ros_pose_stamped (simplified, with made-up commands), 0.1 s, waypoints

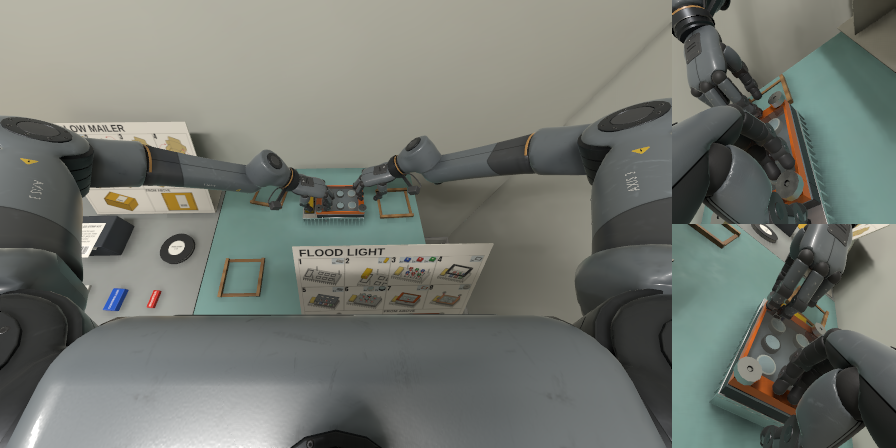R 546 -110 82, 2 2 -100, 16 99 2, 31, tips 17 23 123, 26 70 125, 6 71 124, -13 40 67. L 503 58 84, 1 -5 -100, -19 98 -5, 33, tips 16 -22 123, 26 -71 125, 6 -71 125, -13 -40 66. Base. Head 0 62. Camera 111 0 696, 47 0 -88, 0 -100 0
right_pose: {position: {x: 0.5461, y: -0.1096, z: 0.0824}, orientation: {x: 0.080, y: 0.997, z: 0.010, w: 0.008}}
right_gripper: {position: 0.0313}
right_thumb: {thumb_x: 0.0170, thumb_y: 0.0226, thumb_z: 0.1233}
right_index: {index_x: 0.0256, index_y: 0.0699, index_z: 0.1247}
right_middle: {middle_x: 0.0056, middle_y: 0.0709, middle_z: 0.1244}
right_ring: {ring_x: -0.0131, ring_y: 0.0398, ring_z: 0.0666}
left_pose: {position: {x: 0.5027, y: 0.0577, z: 0.0839}, orientation: {x: -0.096, y: 0.995, z: -0.024, w: 0.005}}
left_gripper: {position: 0.0331}
left_thumb: {thumb_x: 0.0165, thumb_y: -0.0218, thumb_z: 0.1231}
left_index: {index_x: 0.0258, index_y: -0.0715, index_z: 0.1245}
left_middle: {middle_x: 0.0056, middle_y: -0.0714, middle_z: 0.1248}
left_ring: {ring_x: -0.0131, ring_y: -0.0405, ring_z: 0.0663}
base: {forward: 0.0000, left: 0.0000, turn_left: 0.000}
head: {pan: -0.001, tilt: 1.080}

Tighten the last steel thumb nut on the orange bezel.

right_pose: {position: {x: 0.5452, y: -0.1126, z: 0.0715}, orientation: {x: 0.083, y: 0.996, z: 0.001, w: 0.008}}
right_gripper: {position: 0.0342}
right_index: {index_x: 0.0256, index_y: 0.0751, index_z: 0.1255}
right_middle: {middle_x: 0.0056, middle_y: 0.0704, middle_z: 0.1250}
right_ring: {ring_x: -0.0135, ring_y: 0.0397, ring_z: 0.0667}
left_pose: {position: {x: 0.5047, y: 0.0576, z: 0.0827}, orientation: {x: -0.095, y: 0.995, z: -0.024, w: 0.004}}
left_gripper: {position: 0.0322}
left_thumb: {thumb_x: 0.0158, thumb_y: -0.0217, thumb_z: 0.1229}
left_index: {index_x: 0.0253, index_y: -0.0714, index_z: 0.1245}
left_middle: {middle_x: 0.0056, middle_y: -0.0694, middle_z: 0.1248}
left_ring: {ring_x: -0.0134, ring_y: -0.0409, ring_z: 0.0654}
base: {forward: -0.0001, left: 0.0000, turn_left: 0.000}
head: {pan: -0.002, tilt: 1.079}
